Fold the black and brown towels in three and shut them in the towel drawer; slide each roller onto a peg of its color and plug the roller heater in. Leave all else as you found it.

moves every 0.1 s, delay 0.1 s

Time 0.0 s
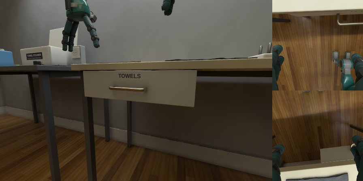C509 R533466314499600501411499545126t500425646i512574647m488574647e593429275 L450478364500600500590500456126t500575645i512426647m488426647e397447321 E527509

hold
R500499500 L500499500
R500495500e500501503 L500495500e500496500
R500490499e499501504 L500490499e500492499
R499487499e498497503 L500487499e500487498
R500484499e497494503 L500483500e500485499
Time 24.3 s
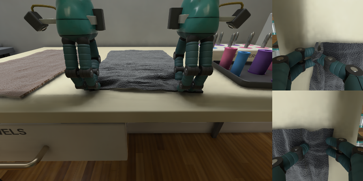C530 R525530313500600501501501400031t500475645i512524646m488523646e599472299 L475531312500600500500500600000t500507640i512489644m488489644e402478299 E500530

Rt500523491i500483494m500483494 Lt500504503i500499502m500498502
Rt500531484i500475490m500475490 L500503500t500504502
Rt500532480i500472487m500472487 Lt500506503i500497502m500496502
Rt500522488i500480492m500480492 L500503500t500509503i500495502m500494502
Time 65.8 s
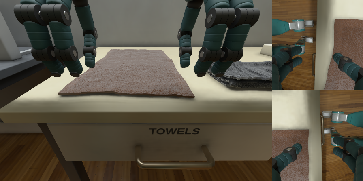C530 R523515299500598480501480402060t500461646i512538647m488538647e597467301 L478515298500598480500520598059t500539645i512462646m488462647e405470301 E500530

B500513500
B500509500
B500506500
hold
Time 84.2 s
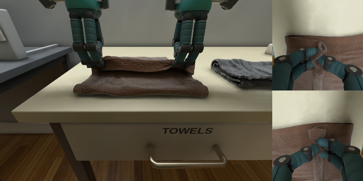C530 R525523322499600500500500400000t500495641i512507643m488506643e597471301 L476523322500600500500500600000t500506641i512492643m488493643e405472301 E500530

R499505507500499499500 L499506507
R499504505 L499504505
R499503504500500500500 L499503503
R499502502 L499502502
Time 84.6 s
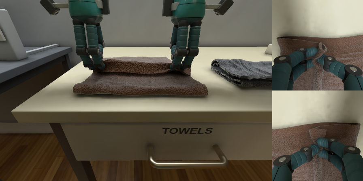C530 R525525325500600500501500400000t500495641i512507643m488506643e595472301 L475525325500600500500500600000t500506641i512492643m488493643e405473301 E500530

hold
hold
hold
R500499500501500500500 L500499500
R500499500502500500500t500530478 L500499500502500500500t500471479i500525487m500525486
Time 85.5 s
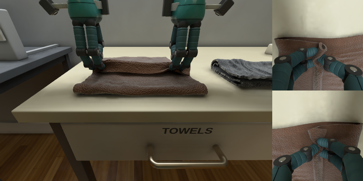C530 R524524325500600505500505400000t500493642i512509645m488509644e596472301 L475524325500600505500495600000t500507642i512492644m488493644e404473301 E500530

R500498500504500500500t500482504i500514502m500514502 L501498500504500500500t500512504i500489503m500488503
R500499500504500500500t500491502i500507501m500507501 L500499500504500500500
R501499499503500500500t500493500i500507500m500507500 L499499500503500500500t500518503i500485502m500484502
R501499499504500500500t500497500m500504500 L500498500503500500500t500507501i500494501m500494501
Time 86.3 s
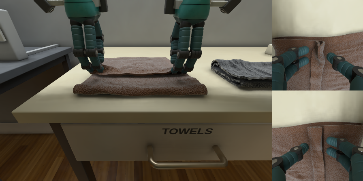C530 R525523325500599517500517401036t500473646i512526647m488526646e598470300 L475523325500599517500483599035t500527646i512475647m488474647e403472300 E500530

R500498500504500500500t500493500i500507500m500507500 L500498500504500500500t500507500i500492500m500493500
R500498499504500500500t500497500i500503500m500503500 L500498500503500500500t500503500i500497500m500497500
R500498499504500500500t500492500i500508500m500508500 L500499500503500500500t500508500i500492500m500492500
R500499500504500500500t500497500i500503500m500503500 L500499500504500500500t500503500i500497500m500497500
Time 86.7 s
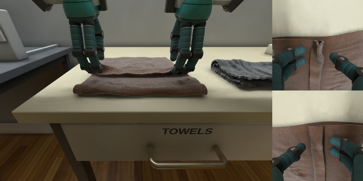C530 R525522325500598522500522402046t500468646i512531647m488531647e598470300 L475522325500598522500478598046t500532646i512469647m488469647e402472300 E500530

Rt500494500i500506500m500506500 L500499500503500500500t500506500i500494500m500493500
R500499500502500500500 L500499500502500500500i500496500
hold
Ri500502500m500502500
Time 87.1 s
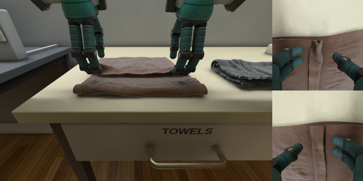C530 R525522325500597526500526403058t500462646i512537647m488537647e599470300 L475522326500597526500474597058t500538646i512463647m488463647e402471299 E500530

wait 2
R499502501 L500502501
R499504502 L500504501
R499506503 L501507502
R499507504500501500500 L502508504
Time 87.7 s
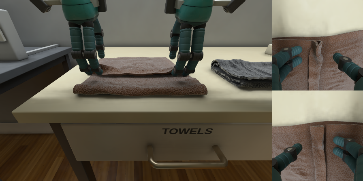C530 R524523325500597526500526403059t500461646i512538647m488538647e598470300 L475523326500597525500475597059t500539646i512463647m488462647e402472300 E500530

R498507507 L501507506
R499505509 L501505508501499500500
R499502509 L500503509
R500501509 L500501509
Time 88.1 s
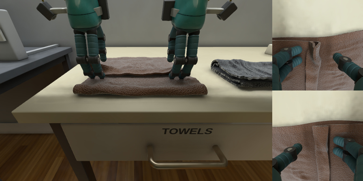C530 R524526328500597526499526403059t500461646i512538647m488538647e597472300 L476526329499597526499474597059t500539646i512463647m488462647e403474300 E500530

R500500510 L500499510
R500499510 L500499510
R500499510 L500499510
R500499510 L500498509
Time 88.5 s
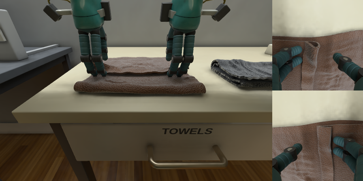C530 R524525333500597526499526403059t500461646i512538647m488538647e596472301 L475526333499597526499474597059t500539646i512462647m488462647e404474300 E500530

R500498510 L501498509
R500498510 L501498509
R500498510 L500498510
R500499510 L499498510
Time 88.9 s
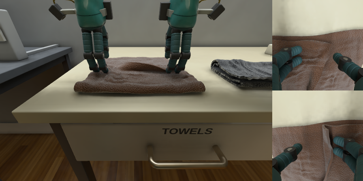C530 R524525337500597526499526403059t500461646i512538647m488538647e595471301 L476525337499597526499474597059t500539646i512462647m488462647e405473301 E500530

R500499510 L500498509
R500499509 L500498509
R500498509 L500498510
R500498510 L500499510
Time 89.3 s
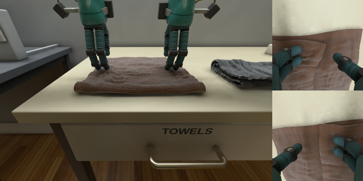C530 R524524341500597526499526403059t500461646i512538647m488538647e594471302 L475524341499597526499474597059t500539646i512462647m488462647e406473301 E500530

R500499510 L500499510
R500499510 L500499510
R500499508 L500499508
R500499505 L500499505
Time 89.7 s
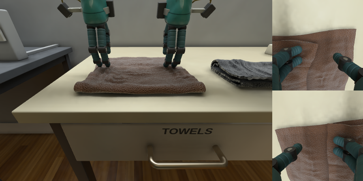C530 R524524346500597526499526403059t500461646i512538647m488538647e593471302 L475524346499597526499474597059t500539646i512462647m488462647e407473302 E500530

R500499503 L500499503
hold
R500500500
hold
R500500501499500500500t500501500i500499500m500499500 L500500500499500500500i500501500m500501500
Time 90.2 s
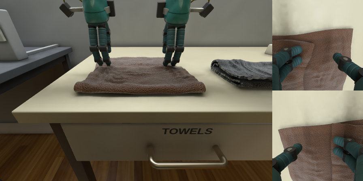C530 R524523347500597526499526403059t500461646i512538647m488538647e593471303 L476523347499597526499474597059t500539646i512462647m488462647e408472302 E500530

R499499505497500500500 L498499504497500500500
R497497509494500500500t500502500i500497500m500497500 L496497508494501500500t500498500i500503500m500503500
R496494515490500500500t500509498i500493499m500493499 L494494513490501500500t500491499i500507499m500507499
R495493520488499500500t500503500i500497500m500497500 L493493517488500499500t500497500i500503500m500503500
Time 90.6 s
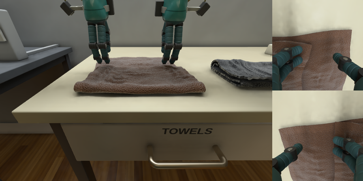C530 R523522350500599517499517401054t500464646i512535647m488535646e588470305 L474522350500599517500483599054t500536646i512465647m488465647e410471303 E500530

R494494522487499500500t500510498i500493499m500493499 L493494519487500499500t500490498i500508499m500508499
R495495522487500500500t500499501i500500501m500500501 L494496519487501500500t500501500i500500501m500501500
R497498522492500500500 L496499519492501500500i500499500
R499503521t500496501 L498503518m500498500
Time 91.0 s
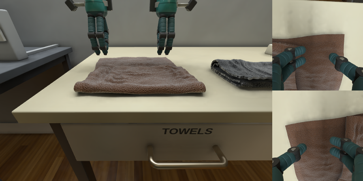C530 R521520359500600499501499400047t500468645i512532647m488532647e575468308 L471520357501600500501500600047t500532645i512468647m488469646e418470306 E500530

R500507520i500501500m500501500 L499507518m500498500
R500510518 L500510517
R500515513 L501515512
R500517507 L500519506
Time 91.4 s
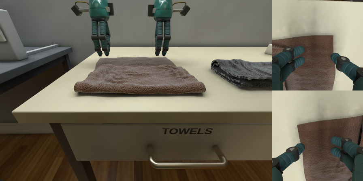C530 R520524367500600500501500400050t500466646i512533647m488533647e568470309 L471525364501600500501500600050t500534645i512467646m488467646e423471308 E500530

R500516502 L500517502
R500511500 L500512500
R500506500 L500506500
hold
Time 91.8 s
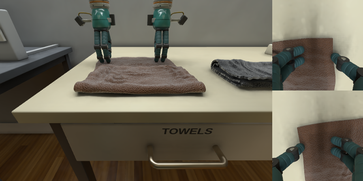C530 R520529367500600500500500400050t500466646i512533647m488533647e568472309 L471530365501600500501500600050t500534645i512467646m488467646e423474307 E500530

hold
L500501500
hold
hold
R500501500t500499500 L500501500
R500502500 L500502500
Lm500499501
R500503500 L500503500i500500501
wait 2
R499503501
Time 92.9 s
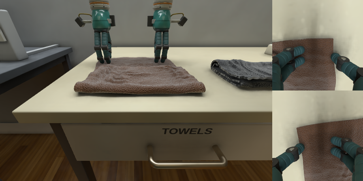C530 R521530367500600500500500400050t500466646i512533647m488533646e568473309 L471530365501600500501500600049t500534645i512468647m488468647e423474308 E500530

Li500499500
R500503500
Ri500500499
hold
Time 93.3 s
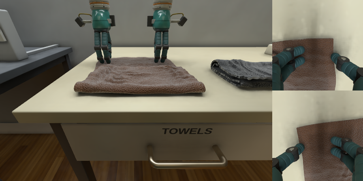C530 R520530368500600500500500400050t500466646i512533646m488533646e568473309 L471530365501600500501500600049t500534645i512467646m488468647e423474308 E500530

Lm500498500
Rt500500499i500501500 Li500498501
R500503501t500508498i500495500m500494499 Lt500492499i500505500m500506499
Rt500526492i500481496m500480495 Lt500474492i500520495m500520495
R500503500t500540482i500469490m500468489 Lt500460482i500533489m500533489
R500503500t500538480i500467488m500467488 L500503501t500463480i500533487m500533487
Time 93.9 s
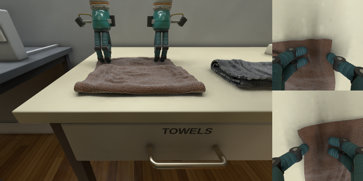C530 R520530367500600500500500400011t500489638i512517642m488516642e568473309 L471531365501600500501500600010t500511639i512484642m488484642e423474308 E500530

R500502501t500521490i500479493m500479493 Lt500480491i500520493m500521493
Rt500511498i500487498m500487498 L500501500t500492499i500511498m500511498
R500502500t500507500i500491499m500491499 L500502500t500497502i500507500m500506500
R500503500t500503501i500494499m500494499 L500503500t500500503i500504500m500504500
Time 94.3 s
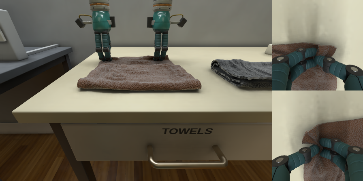C530 R520531368500600500500500400000t500495639i512511643m488511643e567473309 L471531365501600500501500600000t500503637i512492642m488492642e423474308 E500530

Rt500500502i500497500m500497500 L500505500t500503504i500501501m500501501
R500505500t500495504i500501501m500501501 Lt500507505i500498502m500498502
Rt500494504i500502501m500502501 L499504500t500509505i500497502m500497502
R500504500t500489504i500507502m500507502 Lt500513505i500491502m500491502
Rt500484504i500512502m500513502 Lt500516504i500485503m500485503
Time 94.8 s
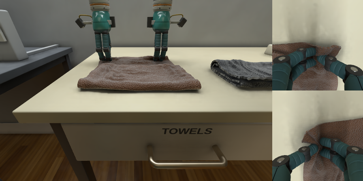C530 R520530368500600500500500400004t500490642i512512644m488511644e567473310 L471531365501600501501499600002t500510642i512491644m488491644e423474308 E500530

Rt500485503i500513503m500514503 L500504500t500516503i500484503m500483503
Rt500489501i500514502m500515502 Lt500515502i500484503m500484502
R500504499i500512502m500513502 L500504500t500514502i500486502m500485502
Rt500498500i500511502m500512502 Lt500512502i500487502m500487502
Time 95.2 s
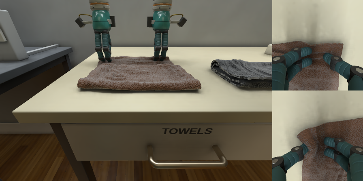C530 R520530368500600500500500400030t500474645i512522645m488521645e567473310 L471531365501600501501499600026t500522644i512480645m488479645e423474308 E500530

Ri500510502m500510502 L499504500t500510502i500488502m500489502
R501504500t500507498i500498500m500498500 Lt500495499i500502500m500502500
Rt500525491i500481495m500482496 Lt500475491i500517495m500518495
R501503499t500538480i500468488m500469489 Lt500461480i500530488m500530488
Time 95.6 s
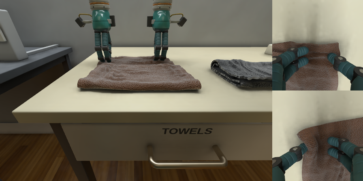C530 R520530368500600500500500400032t500477644i512525646m488526645e567473310 L471530365501600500501500600032t500525645i512476645m488476646e423474308 E500530

R501503500t500536477i500467485m500467486 L500503500t500462476i500532485m500532485
R500502501t500524485i500475489m500475489 Lt500477486i500523490m500523490
Rt500520489i500480492m500480492 L500501500t500483491i500518494m500517493
R500502500t500515493i500484494m500485494 Lt500487495i500514496m500514496
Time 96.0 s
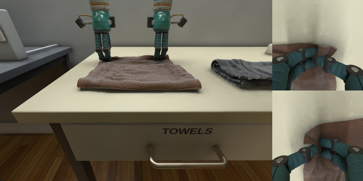C530 R520531368500600500500500400000t500494638i512510642m488510642e568473309 L471531365501600500501500600000t500504637i512492641m488492642e423474307 E500530

R500503500t500512495i500487496m500488496 L500503501t500490497i500510497m500510497
R500504500t500508498i500491498m500492498 Lt500494499i500507498m500507498
Rt500502500i500495499m500496499 L500504500t500499501i500504500m500504500
Rt500509497i500490497m500490497 Lt500500501i500503500m500503500
Rt500510496i500489496 Lt500504503i500499501m500499501
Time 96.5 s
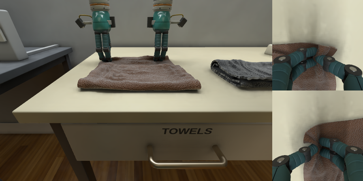C530 R520530368500600500500500400000t500493641i512510644m488510644e568473310 L471531365501600501501499600000t500506641i512492644m488492644e423474308 E500530

R500504500t500520489i500481491m500481492 Lt500498500i500504499m500504499
Rt500530479i500472484m500473485 L500504500t500485493i500514494m500514494
Rt500531478i500471483m500472484 Lt500477486i500520490m500520490
Lt500479488i500519491m500519491
R500503500 Lt500471479i500526485m500526485
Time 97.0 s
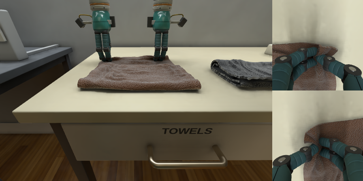C530 R520530368500600500500500400000t500494641i512510644m488510644e568473309 L471531365501600500501500600000t500504641i512493644m488493644e423474308 E500530

Rm500471483 Lt500470477i500528484m500528484
Lt500469476i500528483m500528483
R500504500i500471483 L499503500
hold
Lm500528483
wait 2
R500501500 L500500500
R500497499 L500496500
R500492498 L500491499499499501500
R500486498 L500486498i500528483
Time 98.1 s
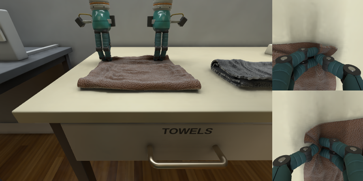C530 R520529367500600500501500400000t500494641i512510644m488510644e568472309 L471530364500600500500500600000t500504641i512494644m488494644e423473307 E500530

R500484496 L501484497
R500485494 L500485496
R500487493 L500487494
R500488491 L501489493
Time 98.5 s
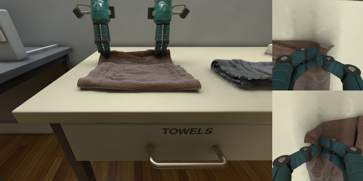C530 R520523365500600500500500400000t500494641i512510644m488510644e571470309 L471523363500600500500500600000t500504641i512494644m488494644e422470307 E500530

R501489489 L501490491
R501489489 L501490490
R501490488499500500500 L501491490
R501491488 L501493490
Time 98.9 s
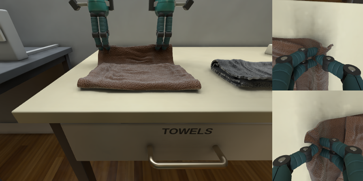C530 R521518360500600500500500400000t500494641i512510644m488510644e575468309 L472519359500600500500500600000t500504641i512494644m488494644e419468307 E500530

R501493487 L501494489
R502494486 L501494488
R501495485 L501496488
R501496485 L501497488
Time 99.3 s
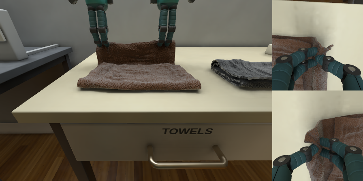C530 R521515355500600500501500400000t500494641i512510644m488510644e579467308 L472516354500600500500500600000t500504641i512494644m488494644e416468306 E500530

R501497485 L501498487
R501498485 L501498487
R501499488 L501498490
R501499491 L500499493
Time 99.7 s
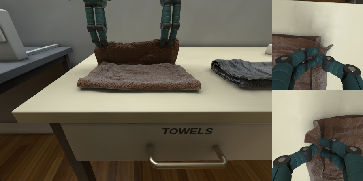C530 R522513348500600500501500400000t500494641i512510644m488510644e583468306 L473515349500600500500500600000t500504641i512494644m488494644e414468305 E500530

L500500496
R500500499
hold
hold
hold
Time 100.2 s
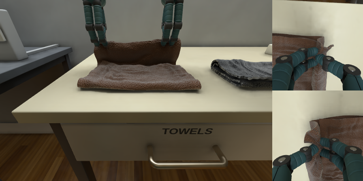C530 R522513346500600499500499400000t500494641i512510644m488510644e584468306 L473515347500600500500500600000t500504641i512494644m488494644e413468305 E500530

hold
R500500497e503496499 L500501497
R500501493 L500501494
R501502489 L500502490
R501503486500501500500 L501503488
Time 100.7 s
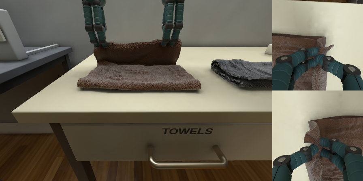C530 R522514344500600499501499400000t500494641i512510644m488510644e585467306 L473515345500600500500500600000t500504641i512494644m488494644e412468304 E500530

R501503485 L501503487
R501504485 L501503487
R501505485 L501503486
R501505485500500500500 L501504486
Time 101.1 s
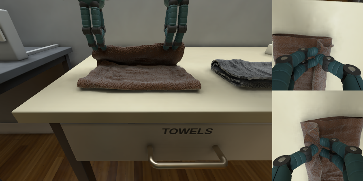C530 R523515337500600500500500400000t500494641i512510644m488510644e589469304 L474516339500600500500500600000t500504641i512494644m488494644e409469303 E500530

R501506486 L500506487
R501507487 L500507488
R500509487 L500507489
R501509487 L501508489
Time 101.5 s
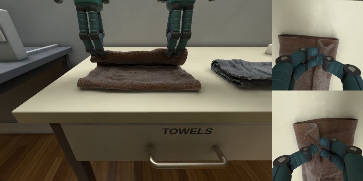C530 R523518331500600500500500400000t500494641i512510644m488510644e591471303 L474519334500600500500500600000t500504641i512494644m488494644e407471302 E500530

R501509488 L501509488
R501509489 L501508489
R500508490 L500506491
R500505493 L500505494
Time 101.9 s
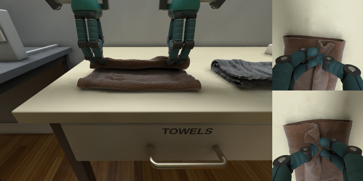C530 R523522326500600500500500400000t500494641i512510644m488510644e593473302 L474523329500600500500500600000t500504641i512494644m488494644e406473301 E500530

R500503497 L500503497
hold
hold
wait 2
R500499500 L500500500499500500500t500472480i500525486m500525486
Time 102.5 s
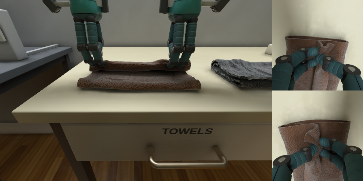C530 R523523325500600500500500400000t500494641i512510644m488510644e594473302 L474523328500600500500500600000t500504641i512494644m488494644e405473301 E500530

R500499501499500500500t500529480i500472485m500473485 L500499501t500474482i500523487m500523487
R500499502498500500500t500524484i500476488m500477488 L500498502498500500500t500481489i500517492m500517492
R500498502497500500500t500522487i500479490m500479490 L501498502497500500500t500498499i500502499m500502499
R500498502497500500500t500515492i500485493m500485493 L501499501497500500500t500511504i500491502m500491502
